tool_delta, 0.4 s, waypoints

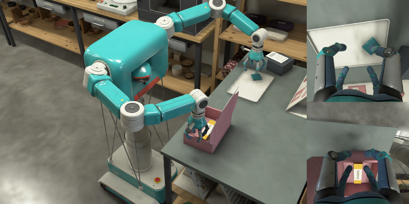R 134 1089 1034, -2 100 -1, -24 0 97, 44, tips 0 -29 123, 29 0 123, 0 29 123, -29 0 123. L 520 1105 1564, 0 100 1, -4 -1 100, 73, tips 0 43 123, 43 0 123, 0 -43 123, -44 0 123. Base. Camera 1206, -4 65 76, 100 6 0

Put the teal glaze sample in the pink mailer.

R500500500500500500501t500500500i500500500m500500500r499500500 L463538505500500500501t500500500i501500500m500500500r500500500 B500500500
